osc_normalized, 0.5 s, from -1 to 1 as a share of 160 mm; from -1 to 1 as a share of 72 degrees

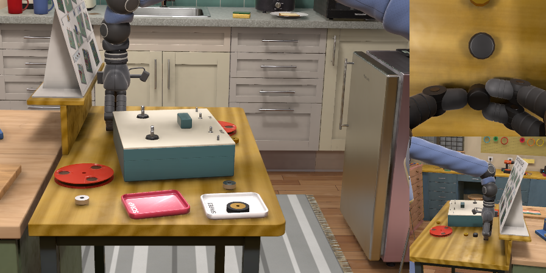R 903 -230 2, -1 0 -100, -22 97 0, 17, tips 0 -22 158, 15 18 160, -15 16 160. Base. Camera 355 1443 512, 18 -94 -29, -98 -19 2

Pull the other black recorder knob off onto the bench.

[0.001, 0.001, 0.017, 0.000, 0.000, 0.000, 0.98, 0.000, 0.000, 0.000, 0.000, 0.000, 0.000, 0.000, 0.000, 0.000, 0.000, 0.000, 0.000]
